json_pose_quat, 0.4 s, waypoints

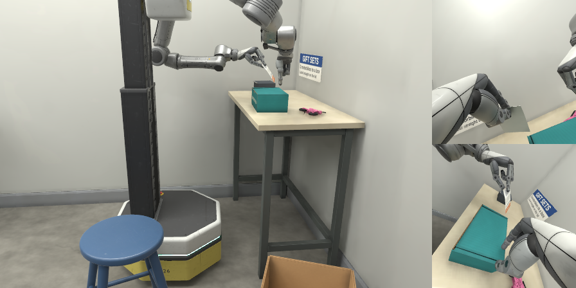R 540 -7 927, 0 0 -100, 23 97 0, 14, tips 15 29 134, 17 73 136, 7 47 80, -11 43 71. L 495 226 985, 72 -23 -66, -69 -8 -72, 0, tips 17 -43 134, 22 -53 135, 7 -48 68, -11 -46 60. Base. Camera 214 -1589 1129, 2 95 -30, 100 -2 0
{"right": {"position": [0.540, -0.007, 0.927], "rotation": [0.002, -0.114, -0.994, -0.001], "gripper": 0.014, "thumb": [0.015, 0.029, 0.134], "index": [0.017, 0.073, 0.136], "middle": [0.007, 0.047, 0.080], "ring": [-0.011, 0.043, 0.071]}, "left": {"position": [0.495, 0.226, 0.985], "rotation": [0.192, -0.638, 0.649, -0.368], "gripper": 0.000, "thumb": [0.017, -0.043, 0.134], "index": [0.022, -0.053, 0.135], "middle": [0.007, -0.048, 0.068], "ring": [-0.011, -0.046, 0.060]}, "base": [0.000, 0.000, 0.000]}

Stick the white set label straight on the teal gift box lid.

{"right": {"gripper": 0.015}, "left": {"position": [0.505, 0.126, 0.988], "rotation": [0.180, -0.638, 0.651, -0.369], "thumb": [0.019, -0.054, 0.129], "index": [0.020, -0.044, 0.131], "ring": [-0.012, -0.047, 0.060]}}
